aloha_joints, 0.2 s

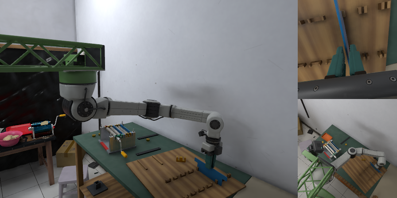R joints 5 81 87 62 -80 -88 38, 796 -384 75, 0 0 -100, 97 -26 0, 14. Torso joints 353. Base. Camera -2 -701 569, 72 67 -21, 69 -73 4
[0.093, 1.407, 1.517, 1.074, -1.400, -1.540, 0.665, 0.15, 0.353, 0.000, 0.000, 0.000]

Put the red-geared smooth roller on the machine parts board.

[0.087, 1.421, 1.506, 1.086, -1.407, -1.557, 0.660, 0.15, 0.353, 0.000, 0.000, 0.000]
